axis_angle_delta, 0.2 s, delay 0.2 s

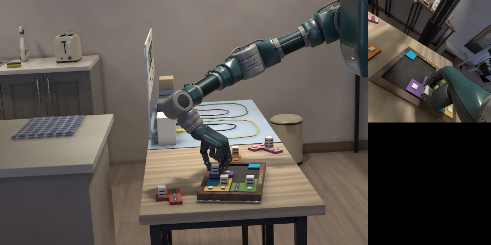R 504 25 57, -1 -3 -100, -98 20 0, 17, tips 16 27 124, 24 59 126, 6 60 125, -10 43 56, -22 42 50. Base. Camera 599 1691 604, 0 -97 -24, -100 2 -5

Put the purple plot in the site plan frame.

position: 0.2 0.3 -0.7; gripper: 0.3; thumb: 0.1 1.4 -0.4; index: -0.2 -0.8 -0.2; middle: 0.0 -0.6 -0.3; ring: 0.0 -0.1 0.0; little: 0.0 0.0 0.0
